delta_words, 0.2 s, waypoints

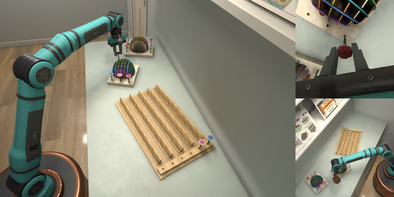R -186 676 1096, 0 100 0, -80 0 -60, 29. Base. Camera 792, 1 71 70, 100 -2 0

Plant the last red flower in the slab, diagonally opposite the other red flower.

R right 1 down 11 close 2
